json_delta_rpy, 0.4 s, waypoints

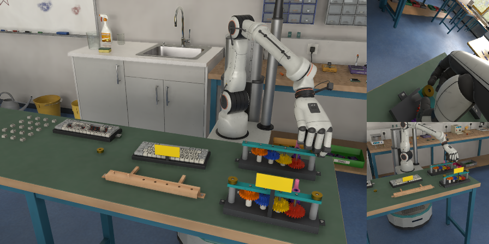R 479 358 942, 0 -1 -100, 90 44 0, 17, tips 25 40 155, 24 94 157, 9 62 105, -14 57 94, -30 55 84. Base. Camera 1560 249 1513, -86 -30 -41, -32 95 0

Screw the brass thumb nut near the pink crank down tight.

{"arm": {"position": {"x": 1.1, "y": 1.2, "z": 0.9}, "rotation": {"roll": 0.2, "pitch": -0.3, "yaw": 25.2}, "thumb": {"thumb_x": -0.1, "thumb_y": 0.2, "thumb_z": 0.0}, "index": {"index_x": 0.0, "index_y": -0.3, "index_z": -0.1}, "middle": {"middle_x": -0.1, "middle_y": 0.2, "middle_z": 0.3}, "ring": {"ring_x": 0.1, "ring_y": 0.6, "ring_z": 0.2}, "little": {"little_x": 0.0, "little_y": 0.1, "little_z": -0.7}}, "base": {"forward": -0.1, "left": -0.2, "turn_left": 0.0}}
